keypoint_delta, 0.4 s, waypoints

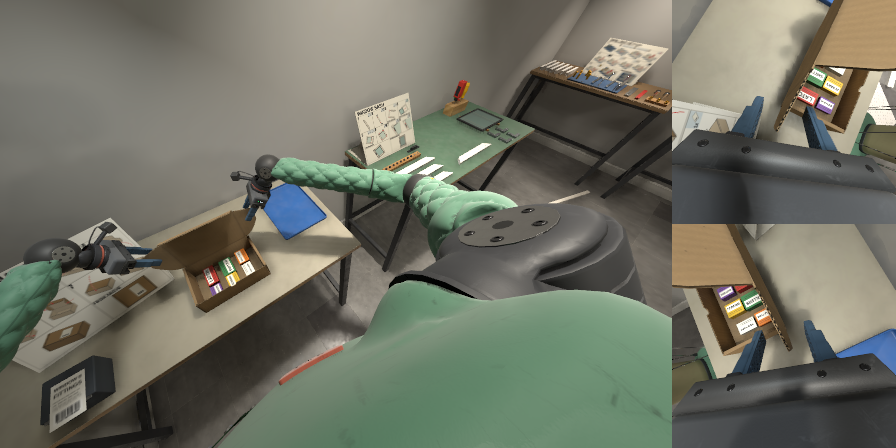R -331 642 557, -54 81 -21, -37 -1 93, 54. L -594 643 362, 36 82 46, 78 1 -62, 56. Base. Camera 845, 0 79 61, 100 -1 0

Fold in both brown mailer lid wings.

R499501501500500500501501500 L499501501500500500500500500 B500500500
